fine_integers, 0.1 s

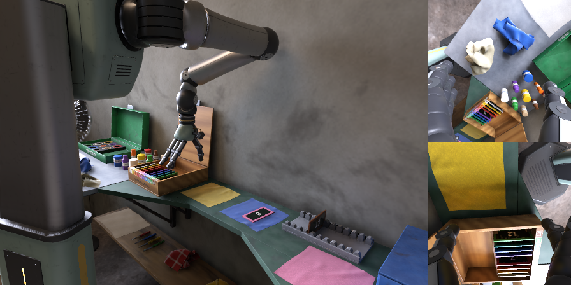R 363 -165 135, 1 0 -100, -90 44 -1, 123, tips 0 -71 145, 23 101 131, 0 70 146, -23 100 132. L 368 372 303, -1 0 -100, 97 25 -1, 126, tips 0 76 145, 23 -74 147, 0 -74 147, -23 -74 147. Base. Camera -543 -585 454, 92 32 -24, 33 -94 2
36295,-16454,13466,-16618,26540,-9,12285,0,-7075,14532,2303,10065,13098,0,6981,14638,-2303,9989,13159,36766,37185,30273,-19157,-24819,77,12610,0,7575,14485,2303,-7409,14653,0,-7409,14652,-2303,-7409,14653,0,0,0

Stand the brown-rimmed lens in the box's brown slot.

35625,-21217,13713,-16740,26477,-7,12339,0,-7089,14524,2303,10334,12838,0,6972,14646,-2303,10377,12771,36764,37247,30276,-19149,-24821,55,12610,0,7576,14485,2303,-7410,14652,0,-7410,14652,-2303,-7410,14652,4,-13,0
